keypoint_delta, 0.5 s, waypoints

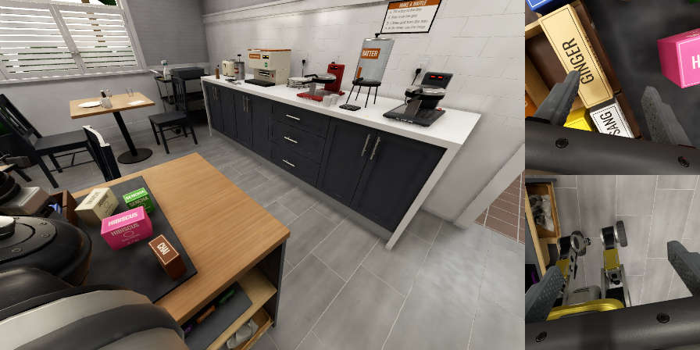R 291 203 13, 0 100 0, 81 0 -58, 110. L -488 350 277, -3 98 17, 100 2 6, 66. Base. Head 35 35. Camera 469, 0 58 81, 100 0 0

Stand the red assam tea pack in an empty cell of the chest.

R500500500 L503500499498501498498500503 B500500500
